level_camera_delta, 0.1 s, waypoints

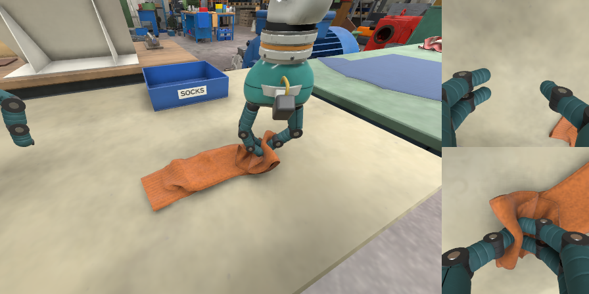R 82 195 219, 3 100 0, -99 3 13, 1, tips 0 -8 142, 12 10 145, -12 10 145. L -310 142 148, 0 100 0, 59 0 81, 54, tips 0 36 145, 12 -35 147, -12 -35 147. Base. Head -28 42. Camera 243, 0 67 74, 100 0 0

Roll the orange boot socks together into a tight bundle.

R496498501499497493499t500522487i500481490m500480491 L500500500500500500501t500500500i500500500m500500500 B500500500 E504499
